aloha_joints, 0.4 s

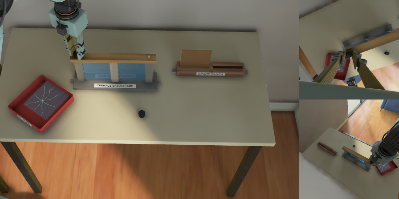R joints 17 36 102 0 41 -168, 762 -218 223, 0 0 -100, -47 -88 0, 29. Torso joints 161. Camera -313 -532 1614, 52 0 -85, 2 -100 1
[0.288, 0.634, 1.788, -0.003, 0.723, -2.934, 0.16, 0.161]

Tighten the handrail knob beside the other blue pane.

[0.288, 0.634, 1.788, -0.003, 0.723, -2.934, 0.13, 0.161]
